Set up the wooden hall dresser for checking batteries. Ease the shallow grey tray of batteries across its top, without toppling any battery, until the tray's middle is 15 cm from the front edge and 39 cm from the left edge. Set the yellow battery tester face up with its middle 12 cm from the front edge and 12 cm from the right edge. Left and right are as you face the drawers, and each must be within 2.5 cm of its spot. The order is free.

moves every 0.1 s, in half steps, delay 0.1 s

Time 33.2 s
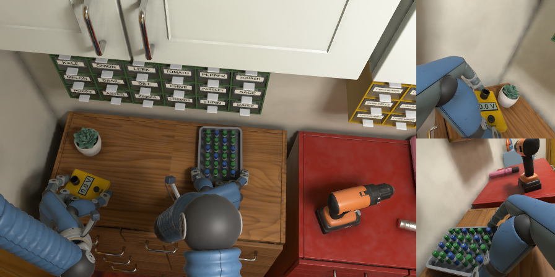C563 R512827389501565576600501499094t526493699i527653700m511572601r481569590e503689306 L411805370526566571594500465078t526496698i526356700m511428601r481431590e378672311

R433496454500486500500
R433496454500486500500
R433498452500486500500
R433498452500484500500e488508502
R433498452500484500500e509518507
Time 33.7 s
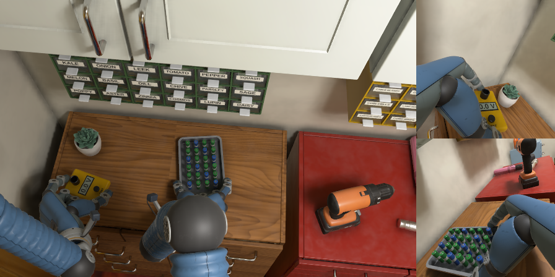C563 R498827380494565576600500508094t526493699i526653700m511572601r481569590e496687305 L411805370526566571594500465078t527496698i526355700m511428601r481431590e378672311

R433496454500486500500e509516507
R433498454500486500500e490512503 L498496498
R434498456502486500500e478510501
R436498456502484500500e493516505
R440498459500486500500e513522508
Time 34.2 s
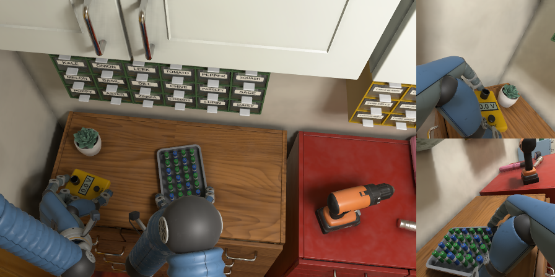C563 R486827372487565575599500516094t526493699i526653700m511572601r481569590e494688305 L411805370526566571594500465078t527496698i526355700m511428601r481431590e379672311

R451496466500488500500e515520508
R462496475500490500500
R474496483
R482498488 Lt500486501
hold
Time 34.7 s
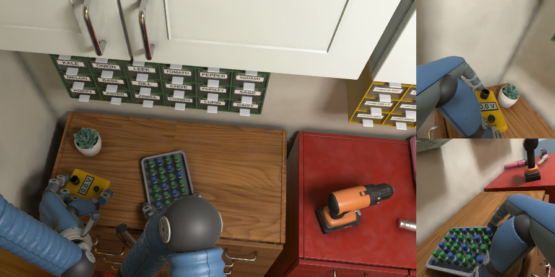C563 R476827365482565574597500524094t527493699i526653700m511572601r481569590e494691306 L411805370526566571594500465078t527496698i526355700m511428601r481431590e378672311

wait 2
Rt500510502i501488502
Rt500503501i500496501
Rt500499500i500501500
Rt500498500i500502500
Rt500497499i500503500
Rt500496499
Rt500494498i500508498m500498508r500497507
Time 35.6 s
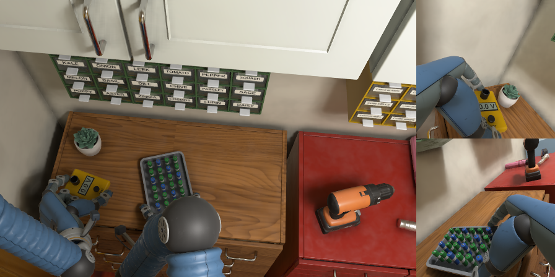C563 R475827365481565573597500524099t527490698i526657700m511572601r481569590e493691306 L411805370526566571594500465078t526496699i526356700m511428601r481431590e378672311

Rt499496499i500507499m500499509r501495510
Rm500500509r501497512
Rt500499500m500500509r501499509
Rm500499508r500500506
Rm500499507r500500504
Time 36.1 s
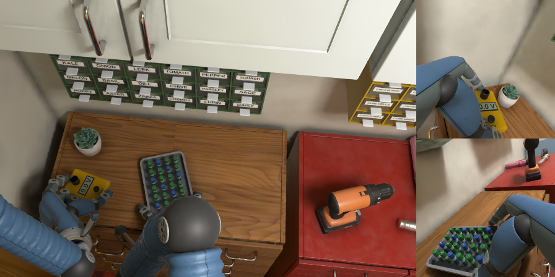C563 R475827365481565573597500525107t526485697i526665698m511571615r482565604e493691306 L411805370526566571594500465078t526496699i526356700m511428601r481431590e378672311

hold
R498496498r500500501
Lt502485501
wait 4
R499492494
R501486490
R503468479
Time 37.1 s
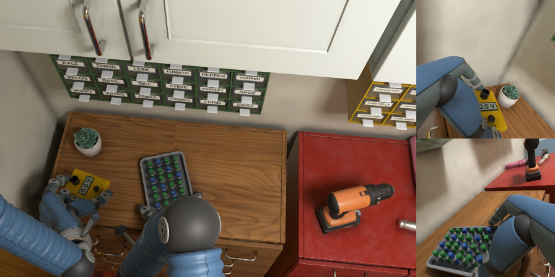C563 R475827365481565573597500524107t527485697i526665698m511570619r482565606e494691306 L411805370526566571594500465078t526496699i526355700m511428601r481431590e378672311

R506450469502500500500
R514424454 L502496498
R525406446 L508496497500504500500
R555400458502498500500 L526496497500508500500
R584408477502498502500 L548496498500514500500
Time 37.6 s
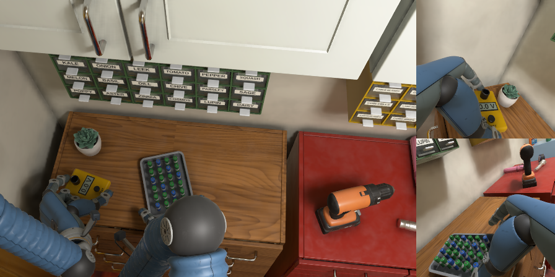C563 R477816358481565574597500524107t527485697i526665698m511570619r482565606e496680302 L412805370526566570594500465078t526496699i526355700m511428601r481431590e379672311

R609418498 L576496498500522500500
R622426508502500502500 L599496501500530500500
R627428512504500499500 L615494499500534500500
R627428512 L623492500500538500500
R625428512 L627492500500538498500
